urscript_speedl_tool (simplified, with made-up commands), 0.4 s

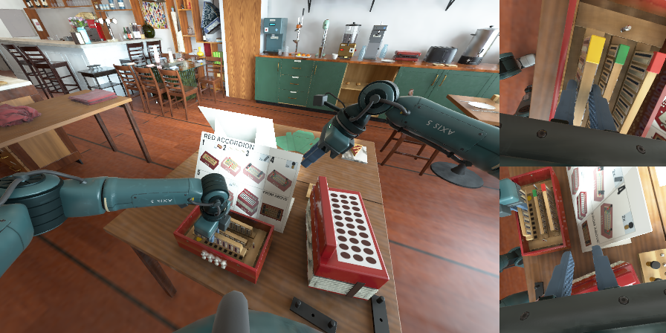R 159 301 416, -46 87 20, 40 1 92, 26. L -112 516 320, -14 99 6, 41 0 91, 17. Base. Head -4 38. Camera 629, 0 62 79, 100 0 0

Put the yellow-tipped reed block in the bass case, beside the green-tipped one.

right: speedl(in_tool([0.000, 0.000, 0.000, 0.00, 0.00, 0.00]), a=5)
right: rq_move(195)
left: speedl(in_tool([-0.005, 0.002, 0.058, 0.00, -0.07, 0.00]), a=5)
left: rq_move(255)
set_base([0.000, 0.000, 0.000])
set_head([0.00, 0.00])
